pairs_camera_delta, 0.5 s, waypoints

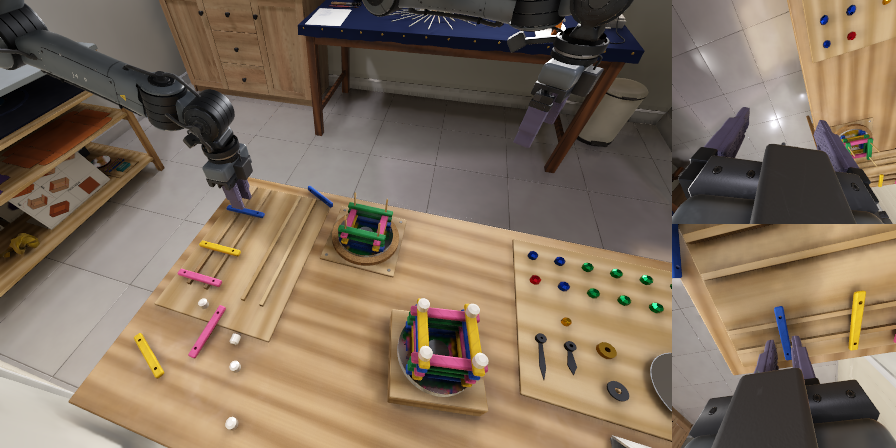R -218 -58 711, 4 65 76, -31 73 -61, 23. L 376 -182 580, 3 65 76, -71 55 -44, 94. Base. Camera 556, -3 -65 -76

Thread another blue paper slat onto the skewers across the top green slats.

R: position x=+1 y=+21 z=+24 rotation rx=+0.0 ry=-0.1 rz=+0.0 | L: position x=+0 y=+0 z=+0 | base forward=+0 left=+0 turn_left=+0.0
